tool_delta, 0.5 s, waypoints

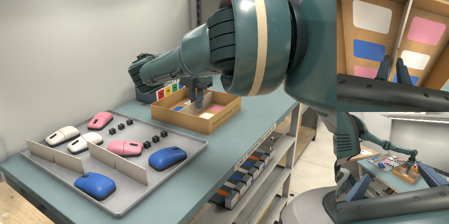R 568 132 747, -100 7 2, 0 -37 93, 110. L 75 414 964, 0 100 0, 78 0 -62, 18. Base. Camera 455, -3 41 91, 100 7 0

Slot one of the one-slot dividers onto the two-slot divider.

R501500500 L500500487500500500502 B500500500
